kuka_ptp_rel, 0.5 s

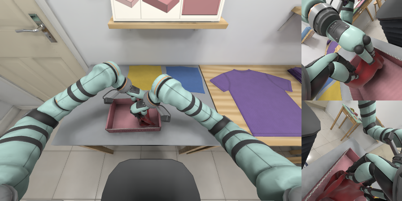R joints 54 19 -40 120 95 -110 27, 364 50 864, 0 0 -100, 0 100 0, 0, tips 12 32 104, 18 39 105, 4 40 105. L joints 56 43 -38 115 108 -92 6, 429 51 864, 0 0 -100, 0 100 0, 0, tips 13 -30 105, 18 -43 106, 4 -41 105. Torso joints 178. Base. Head 0 45. Camera 181 1 1280, 54 0 -84, 0 -100 0

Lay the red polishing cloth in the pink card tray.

R: PTP_REL {A1 -1.01, A2 -5.04, A3 -2.58, A4 -5.10, A5 -6.20, A6 2.25, A7 -3.08}
L: PTP_REL {A1 -5.41, A2 2.83, A3 2.31, A4 0.31, A5 0.19, A6 0.97, A7 -5.69}
